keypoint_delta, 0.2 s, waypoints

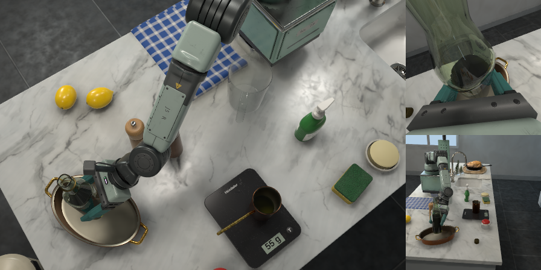R -272 907 212, -75 58 -31, -38 0 92, 68. Camera 1037, 1 92 39, 100 -1 0

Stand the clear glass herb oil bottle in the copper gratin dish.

R500498500496499510503499492
